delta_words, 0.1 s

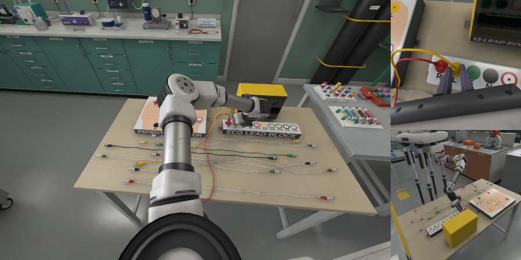R 218 584 597, -16 83 54, 95 -1 30, 17. Base. Camera 1468, 0 74 68, 100 0 0

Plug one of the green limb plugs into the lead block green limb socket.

R right 2 up 12 near 8 tipaway 0 B500500500
